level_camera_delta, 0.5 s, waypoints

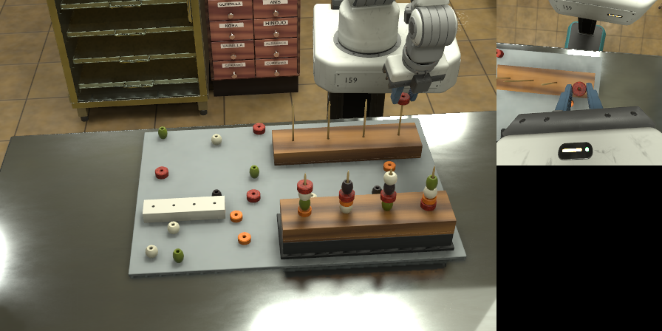R 282 883 1223, -8 93 37, 98 0 21, 27. Camera 1930, -3 65 76, 100 4 0

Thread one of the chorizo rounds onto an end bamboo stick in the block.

R500554500500500500490
